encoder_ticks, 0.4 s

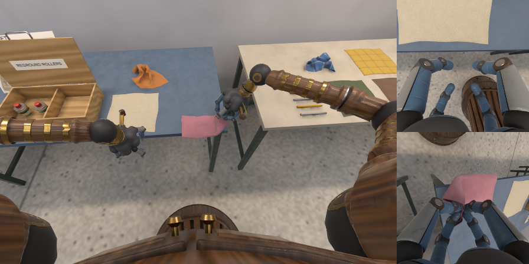R joints 58 73 -103 107 88 -62 2, 622 -153 83, 0 45 -89, 71 63 32, 5, tips 0 -14 174, 10 2 173, -1 11 173, -11 -5 174. L joints 65 90 -128 138 -142 64 43, 502 276 59, 34 0 -94, 66 -71 24, 70, tips 0 45 179, 45 0 179, 0 -45 179, -44 0 179. Torso joints 364. Base. Camera 104 -5 793, 51 -4 -86, -7 -100 0
2710,2879,873,3270,3046,1339,2074,5,0,-14,174,10,2,173,-1,11,173,-11,-5,174,2788,3068,595,3614,435,2772,2540,70,0,45,179,45,0,179,0,-45,179,-44,0,179,364,0,0,2048

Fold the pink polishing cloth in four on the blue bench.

2639,2928,883,3295,3006,1294,2192,0,0,-1,166,-8,0,160,0,-8,160,9,0,160,2788,3068,595,3614,435,2771,2540,70,0,45,179,45,0,179,0,-45,179,-44,0,179,364,0,0,2048
